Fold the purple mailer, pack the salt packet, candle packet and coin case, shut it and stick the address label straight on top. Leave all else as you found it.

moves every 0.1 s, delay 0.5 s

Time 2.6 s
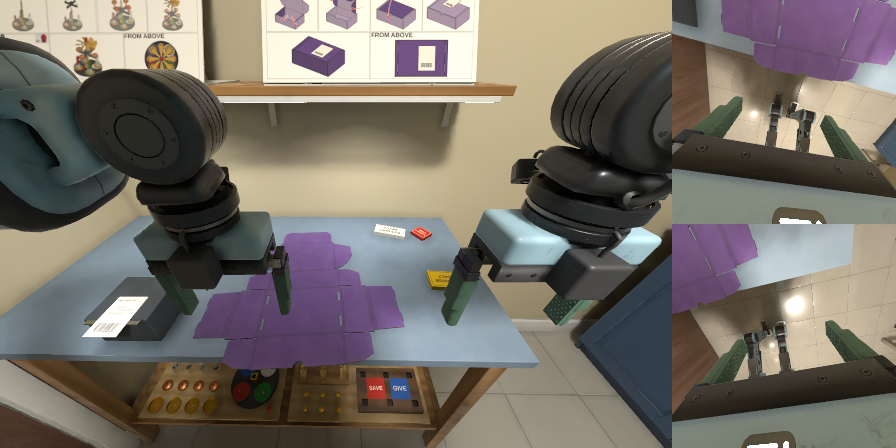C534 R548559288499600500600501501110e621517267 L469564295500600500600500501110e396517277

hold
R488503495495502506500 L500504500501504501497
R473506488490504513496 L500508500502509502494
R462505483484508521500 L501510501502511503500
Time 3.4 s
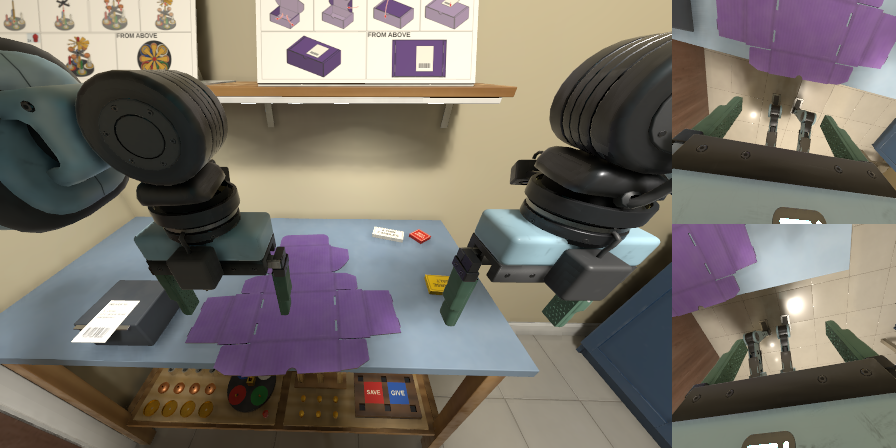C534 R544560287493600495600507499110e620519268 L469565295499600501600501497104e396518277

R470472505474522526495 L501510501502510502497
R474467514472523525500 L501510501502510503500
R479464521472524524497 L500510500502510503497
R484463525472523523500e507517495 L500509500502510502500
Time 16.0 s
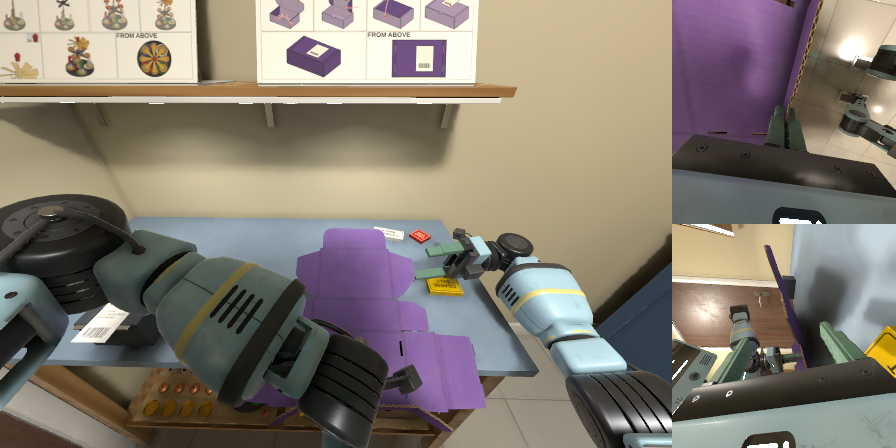C534 R548591344401505485500596530096e595592276 L502617286500597522498522403002e433540295

R473501500499500500493
R466500501500500500500
R468500501501500500496
R467501501500500500500
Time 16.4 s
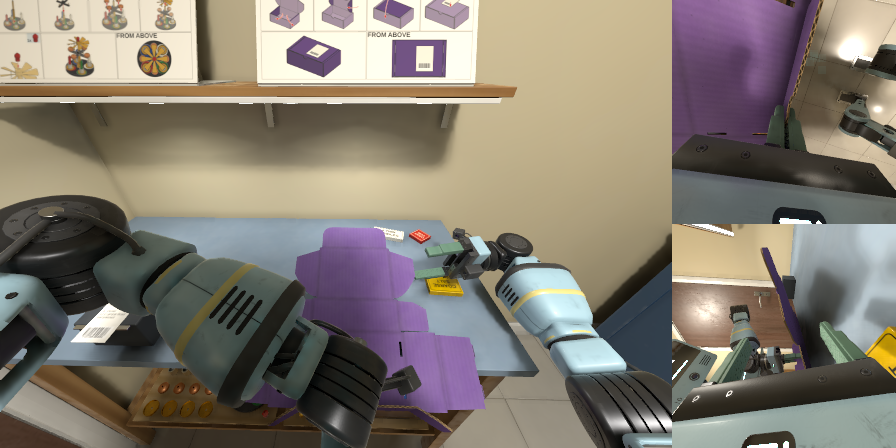C534 R548591344401505485500595530096e595592276 L502617286500597522498522403002e432540295

R470500500501500500473
R482500499507500500500
R494501498514500500460
R500502497517501499500
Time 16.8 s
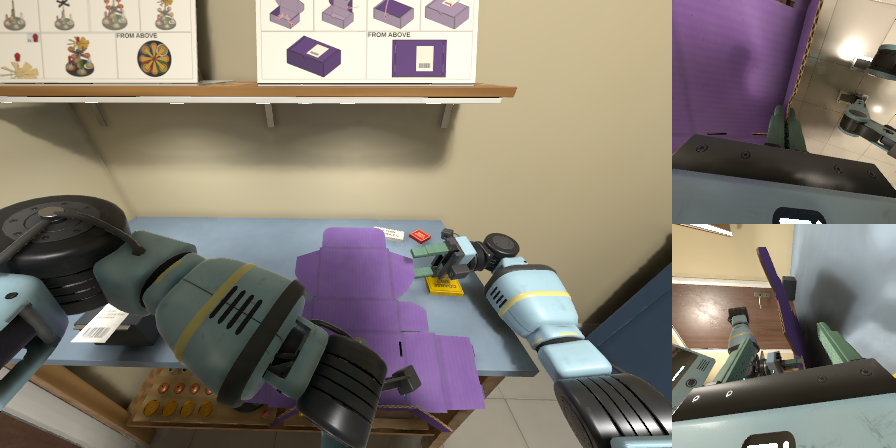C534 R539591344401505485500596529089e591595275 L502617286500597522498522403002e432540295

R501502497516501499500
R501501498510500500500
hold
hold
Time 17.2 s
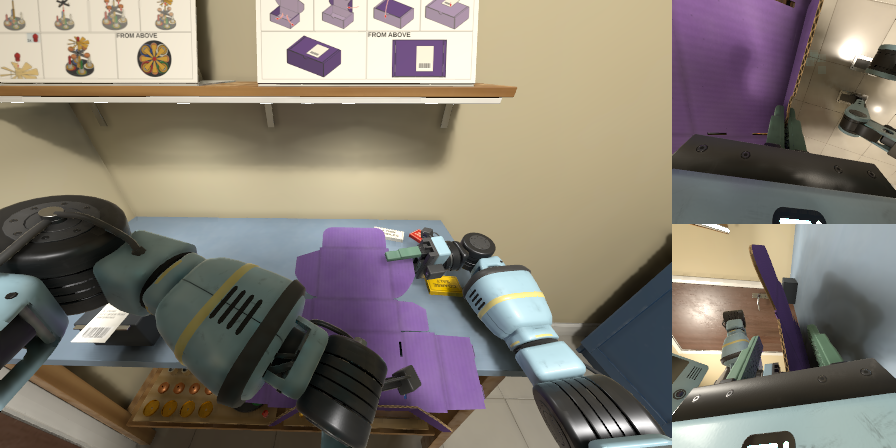C534 R527591344401506484500594533058e586597276 L502617286500597522498522403002e432540295

R500500500500500500470
hold
hold
hold
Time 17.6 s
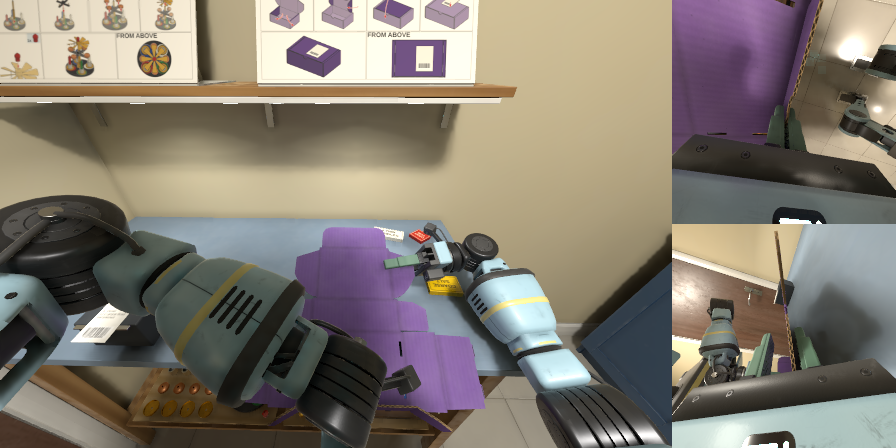C534 R527592343401509487501585553030e587599274 L502617286500597522498522403002e432540295

hold
hold
hold
hold
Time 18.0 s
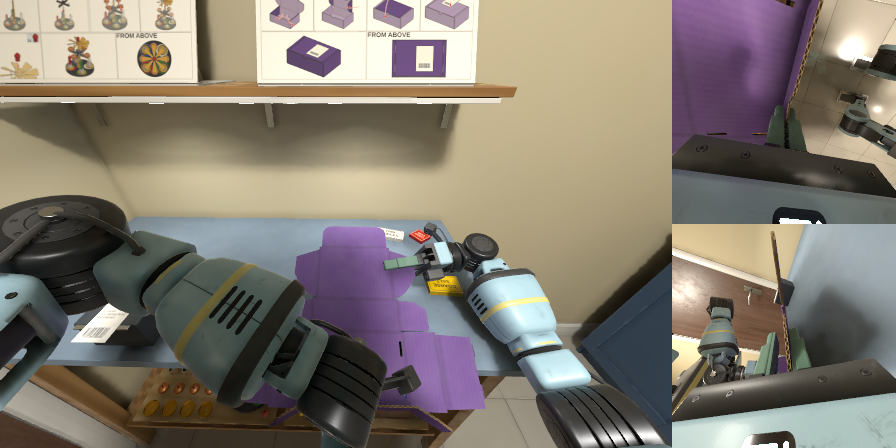C534 R527592343401509487501585553009e587599274 L502617286500597522498522403002e432540295

R500495498509500499500 L500497502498500500500
R500489495518500499500 L501494503495500500500
R500488494521500499500 L500492506493500500500e493494499
R499490494522500499500 L500490508493499500500
R499494495522499499500 L500488512492499500500
R499498495521499499500 L501488516491499500500
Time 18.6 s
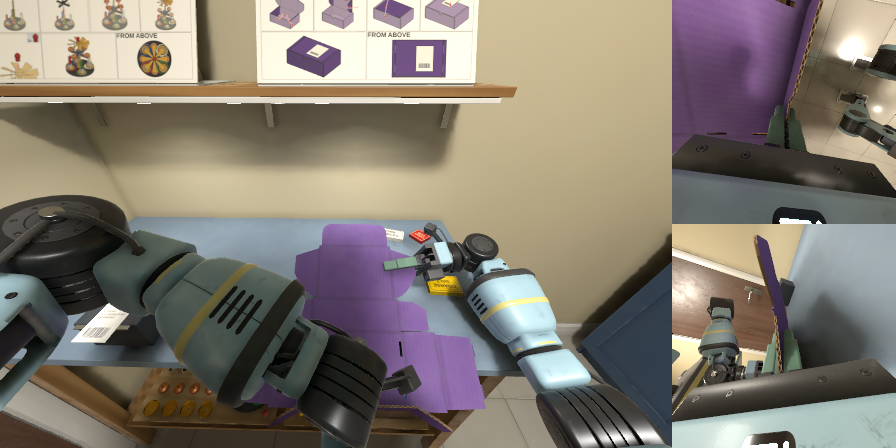C534 R527592343401509487500585553002e587599274 L502617286500597522498522403002e432540295

R499499494521499498500 L501491520494499499500
R498499492520499498500 L502493521498499499500
R498498490520499499500 L501496521
R498497489520499499500 L501500521
